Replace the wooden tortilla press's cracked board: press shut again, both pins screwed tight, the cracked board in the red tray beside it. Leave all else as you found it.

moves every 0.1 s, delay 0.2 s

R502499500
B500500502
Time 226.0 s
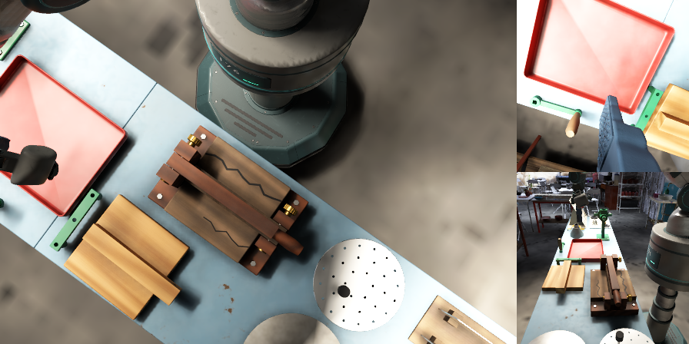C585 R376767287501600500585500447090e442643324

B499499508
B497498515
R501498501 B495498523
B494497531
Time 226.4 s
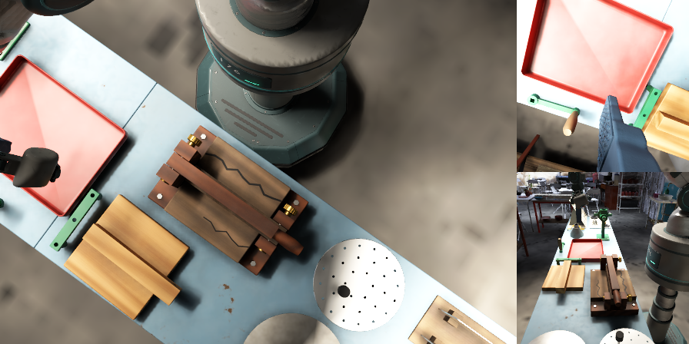C585 R378767284501600501586500449090e443643323

B493496539
B492495546
B491494552
B489494558
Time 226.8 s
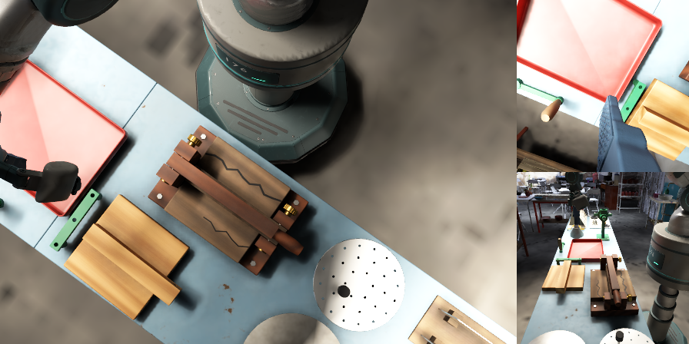C585 R388767274501600501591500459090e448643319

B488493564
B488492569
B487492573
B486492577
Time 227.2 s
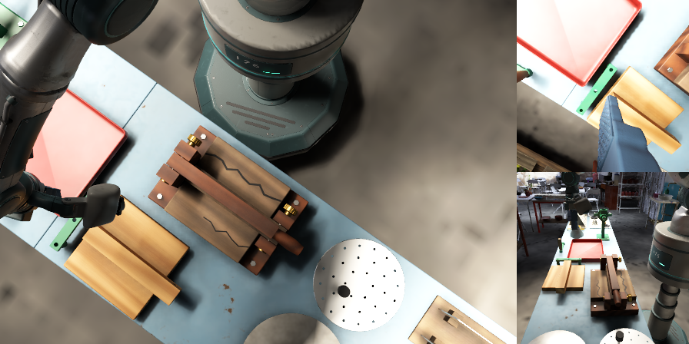C585 R407767259501600501597500477090e457643315

B486491580
B485491583
B485491584
B485490585
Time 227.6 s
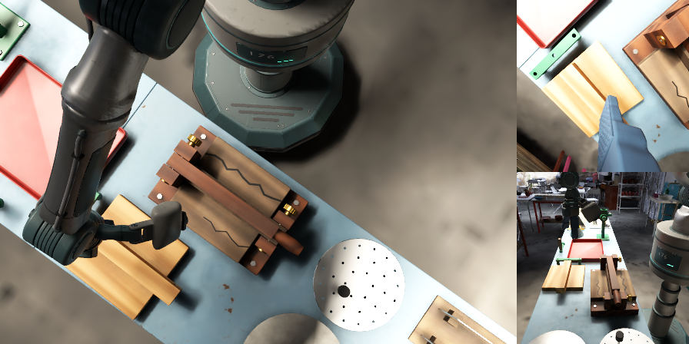C585 R435767245500600501600500501090e471643311

B485490585
B485491584
B485491582
B485491580
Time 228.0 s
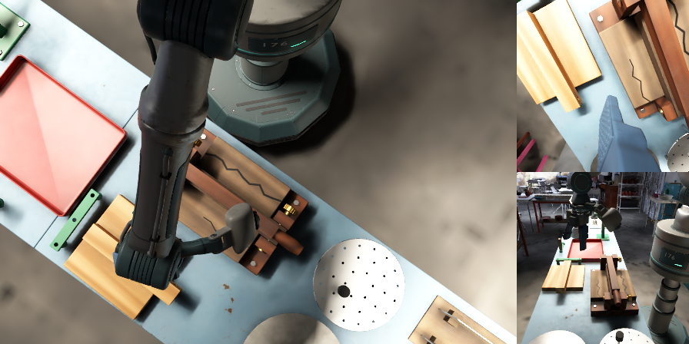C585 R467767237500600501597500526090e485644311

B486491578
B487492574
B488493569
B488493565
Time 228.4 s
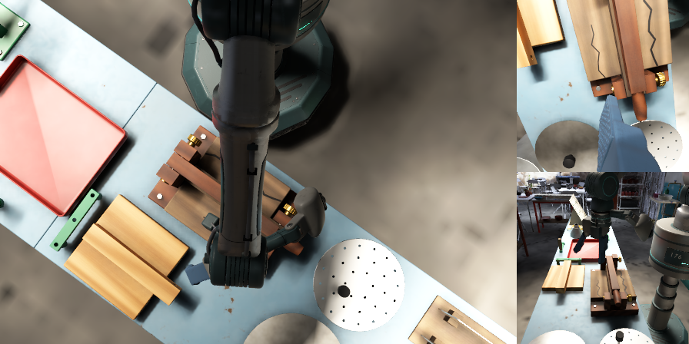C585 R494767238500600501589500545090e495644313

B489493559
B490494553
B492495547
B493496540
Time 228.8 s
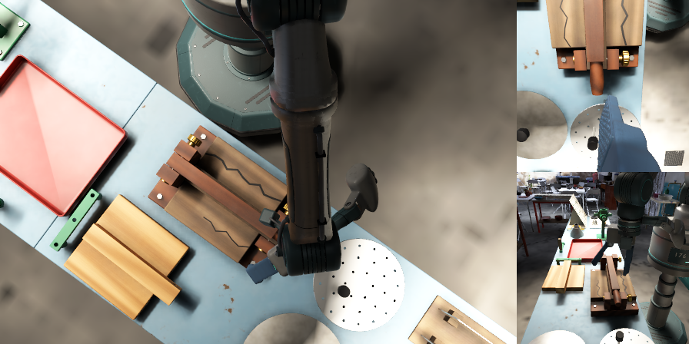C585 R520767244500600501578500562090e507644318

B494497532
B495497525
B497498517
B499499509
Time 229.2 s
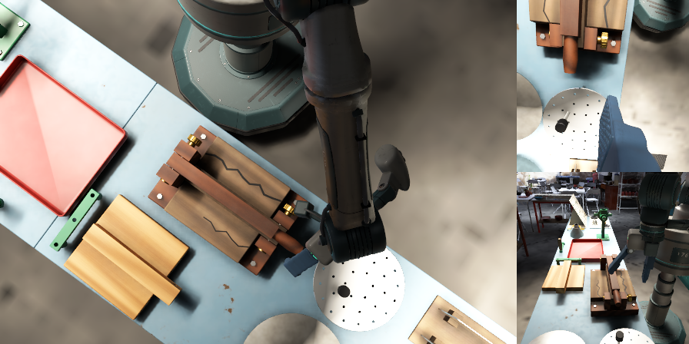C585 R533767249499600501571500570090e512644321

hold
hold
hold
hold
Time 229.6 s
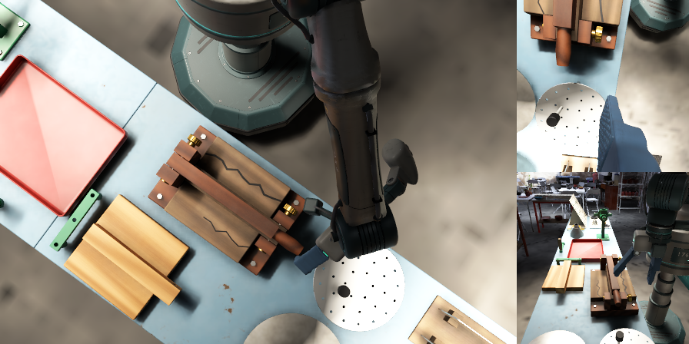C585 R535767249500600501570500571090e513644322

hold
hold
Re500505501
hold
R500498502e500508503
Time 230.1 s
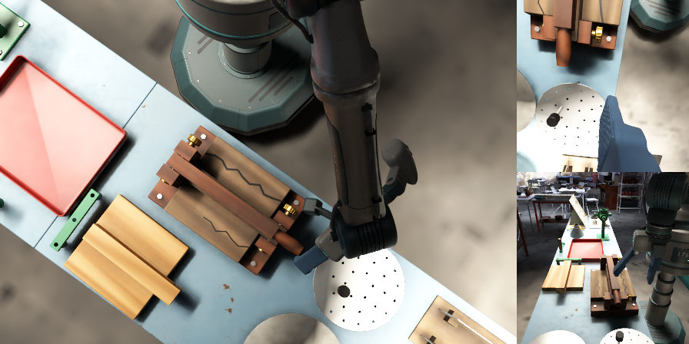C585 R535767249500600501570500571090e513643322

Re500508503
Re500510503
R500497501e499510504
Re499512505
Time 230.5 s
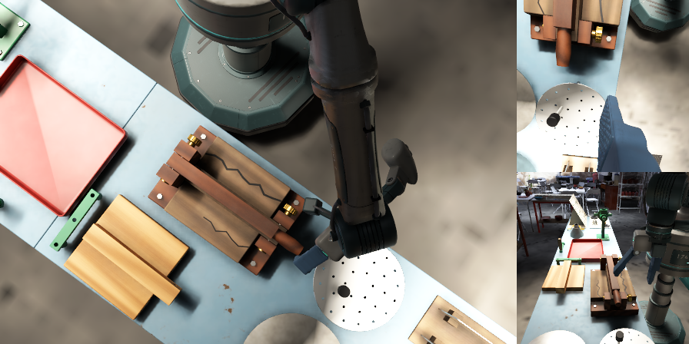C585 R535767249500600501570500571090e512646324

Re499513505
Re499514505
Re499515506
R500498502e499515506
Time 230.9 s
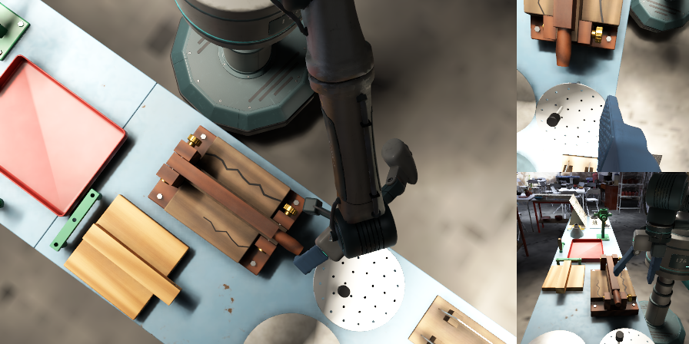C585 R535767249500600501570500571090e512650326

Re499516505
Re499516505
Re499517505
Re499517505
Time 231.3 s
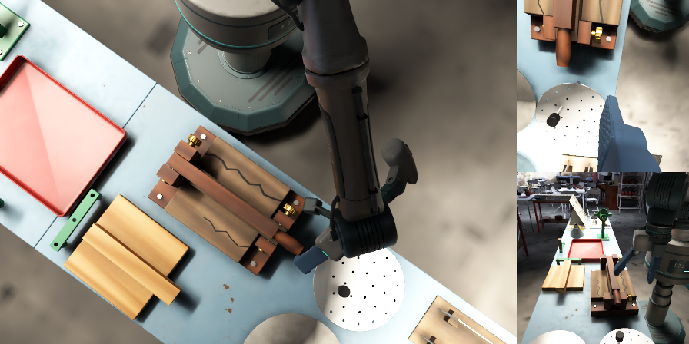C585 R535767249500600501570500571090e511657330

Re499517505
Re499517505
R500499502e499518504
Re499518504
